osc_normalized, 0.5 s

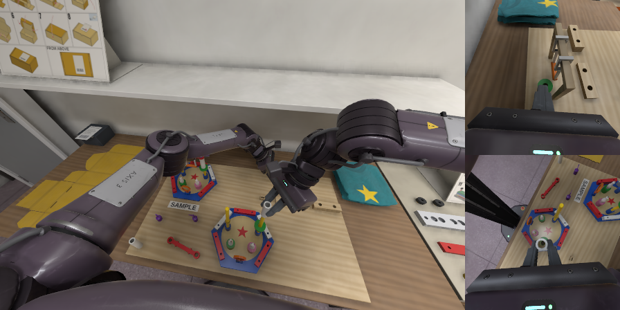R 332 -55 225, -21 37 -90, 86 50 0, 18. L 595 -130 49, -8 -69 -72, -99 10 1, 0. Base. Camera 136 11 627, 68 11 -73, 16 -99 0

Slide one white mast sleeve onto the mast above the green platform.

[0.001, 0.003, -0.068, 0.000, 0.000, 0.000, 1.00, -0.003, -0.003, -0.001, 0.000, 0.000, 0.000, 1.00, 0.000, 0.000, 0.000]
